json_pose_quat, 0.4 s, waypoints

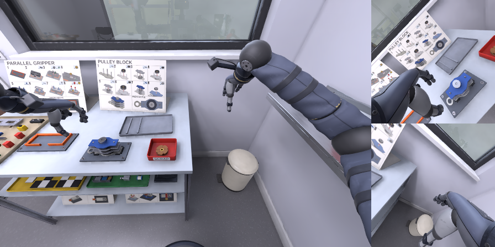R 619 -112 203, 0 0 -100, 100 0 0, 96, tips 15 -12 123, 21 106 124, 4 106 125, -13 107 122, -28 104 102. L 442 449 167, 0 0 -100, -99 12 0, 60, tips 15 -9 125, 23 -84 125, 7 -84 125, -10 -40 65, -21 -39 59. Base. Camera 133 9 493, 74 8 -66, 11 -99 0
{"right": {"position": [0.619, -0.112, 0.203], "rotation": [0.000, -0.707, -0.707, 0.000], "gripper": 0.096, "thumb": [0.015, -0.012, 0.123], "index": [0.021, 0.106, 0.124], "middle": [0.004, 0.106, 0.125], "ring": [-0.013, 0.107, 0.122], "little": [-0.028, 0.104, 0.102]}, "left": {"position": [0.442, 0.449, 0.167], "rotation": [0.001, 0.665, -0.747, 0.000], "gripper": 0.060, "thumb": [0.015, -0.009, 0.125], "index": [0.023, -0.084, 0.125], "middle": [0.007, -0.084, 0.125], "ring": [-0.010, -0.040, 0.065], "little": [-0.021, -0.039, 0.059]}, "base": [0.000, 0.000, 0.000]}

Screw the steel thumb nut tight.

{"left": {"position": [0.430, 0.503, 0.189], "rotation": [0.002, 0.571, -0.821, 0.001], "thumb": [0.015, -0.010, 0.125], "index": [0.023, -0.085, 0.125], "middle": [0.007, -0.085, 0.125], "little": [-0.021, -0.040, 0.059]}}
